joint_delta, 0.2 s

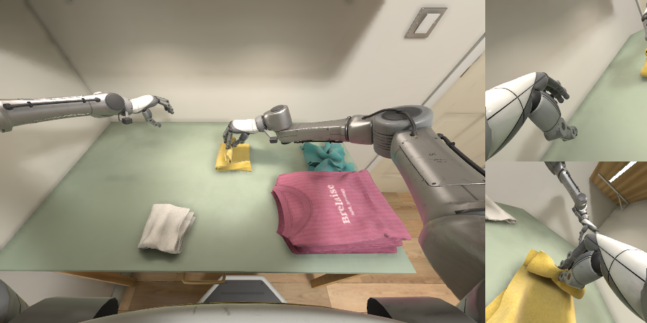R joints 75 39 -97 76 0 32 73, 655 56 833, 1 47 -88, 2 88 47, 0, tips 17 41 135, 27 54 136, 5 55 137, -11 51 131. L joints 75 74 -88 91 117 -9 -23, 772 347 887, 33 -23 -91, -75 52 -41, 62, tips 12 -12 134, 25 -90 136, 6 -90 135, -11 -90 131. Torso joints 631. Base. Head 0 49. Camera 134 1 1326, 66 0 -76, 0 -100 0

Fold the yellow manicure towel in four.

R456510529489508528459500t505537482i492478489m501486492r500501500 L500500500500500500500501t500501500i500499500m500500500r500500500 B500500500 E499500
